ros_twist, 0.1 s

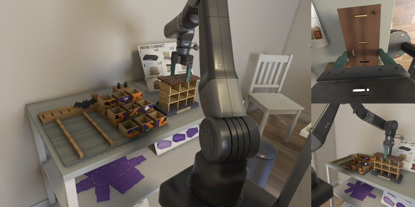R 556 -319 183, 0 0 -100, -100 0 0, 95. Base. Camera -162 448 547, 68 -58 -45, -62 -78 7

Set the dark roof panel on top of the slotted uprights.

twist: {linear: {x: 0.000, y: -0.004, z: -0.006}, angular: {x: -0.14, y: -0.01, z: 0.00}}
gripper: {position: 0.085}
cmd_vel: {linear: {x: 0.000, y: 0.000}, angular: {z: 0.00}}
